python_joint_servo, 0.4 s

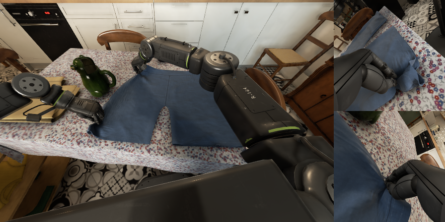R joints 90 7 -94 49 92 -46 -18, 693 26 -18, 18 -8 -98, 56 83 3, 0, tips 13 49 97, 18 49 106, 5 40 102, -10 41 102, -24 42 92. L joints 90 70 -93 114 123 -68 -66, 402 213 -15, -1 -3 -100, 20 98 -3, 0, tips 12 -31 103, 18 -41 105, 3 -39 105, -11 -38 102, -23 -40 92. Torso joints 516. Base. Head -11 54. Camera 125 -13 376, 57 -12 -82, -20 -98 0
right.servo_j([1.562, 0.127, -1.634, 0.858, 1.606, -0.811, -0.311])
right.gripper.move(0.000)
right.move_thumb(0.013, 0.049, 0.097)
right.move_index(0.018, 0.049, 0.106)
right.move_middle(0.005, 0.040, 0.102)
right.move_ring(-0.010, 0.041, 0.102)
right.move_little(-0.024, 0.042, 0.092)
left.servo_j([1.566, 1.225, -1.617, 1.986, 2.153, -1.194, -1.148])
left.gripper.move(0.000)
left.move_thumb(0.012, -0.031, 0.103)
left.move_index(0.018, -0.041, 0.105)
left.move_middle(0.003, -0.039, 0.105)
left.move_ring(-0.011, -0.038, 0.102)
left.move_little(-0.023, -0.040, 0.092)
torso.move(0.516)
base.move(0.000, 0.000, 0.000)
head.move(-0.199, 0.950)

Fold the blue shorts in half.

right.servo_j([1.585, 0.134, -1.621, 0.867, 1.611, -0.838, -0.309])
right.move_thumb(0.018, 0.067, 0.084)
right.move_index(0.016, 0.025, 0.094)
right.move_middle(0.004, 0.036, 0.100)
right.move_little(-0.024, 0.043, 0.092)
left.servo_j([1.589, 1.221, -1.595, 1.988, 2.169, -1.221, -1.122])
left.move_thumb(0.018, -0.067, 0.081)
left.move_index(0.014, -0.018, 0.092)
left.move_middle(0.005, -0.027, 0.098)
